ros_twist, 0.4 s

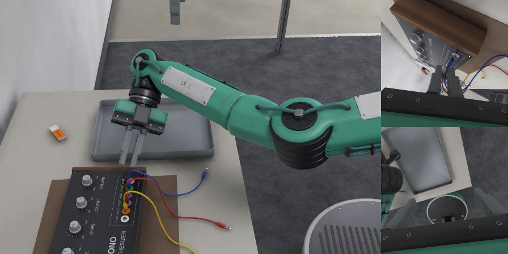R 711 -91 303, 0 0 -100, 0 -100 0, 110. L 787 220 100, 16 78 -60, -94 -7 -34, 11. Camera 602 846 732, 7 -76 -64, -100 -9 0

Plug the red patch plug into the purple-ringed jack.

right_twist: {linear: {x: 0.000, y: 0.000, z: 0.000}, angular: {x: 0.00, y: 0.00, z: 0.00}}
right_gripper: {position: 0.110}
left_twist: {linear: {x: 0.019, y: 0.003, z: 0.019}, angular: {x: -0.45, y: -0.35, z: 0.43}}
left_gripper: {position: 0.011}
